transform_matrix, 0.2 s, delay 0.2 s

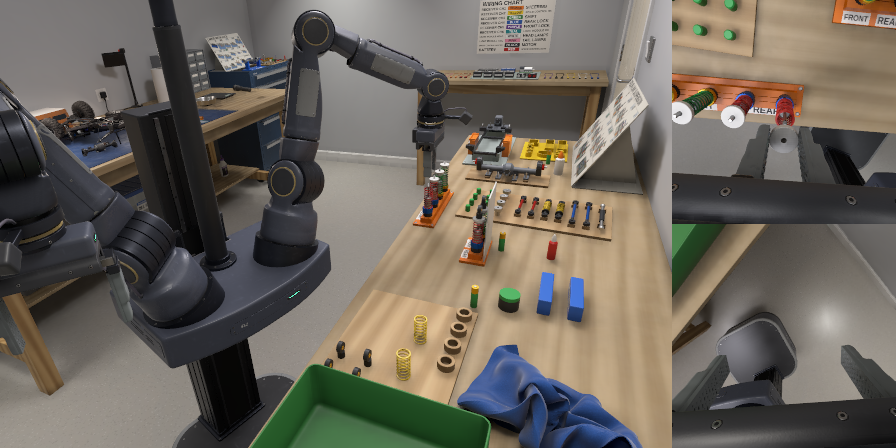R 310 -378 255, 0 1 -100, -39 -92 -1, 110. L 233 523 157, 0 0 -100, 31 -95 0, 27. Base. Camera 854 -449 589, -64 62 -45, 72 69 -7
right matrix: 0.922 -0.386 0.002 0.310 -0.386 -0.922 0.007 -0.378 -0.001 -0.008 -1.000 0.255; gripper: 0.110
left matrix: 0.951 0.309 -0.001 0.233 0.309 -0.951 -0.004 0.523 -0.002 0.003 -1.000 0.157; gripper: 0.027
base: 0.000 0.000 0.000

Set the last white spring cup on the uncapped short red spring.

right matrix: 0.922 -0.386 0.002 0.310 -0.386 -0.922 0.008 -0.378 -0.001 -0.008 -1.000 0.255
left matrix: 0.951 0.308 -0.002 0.234 0.308 -0.951 -0.001 0.522 -0.003 0.000 -1.000 0.151; gripper: 0.021
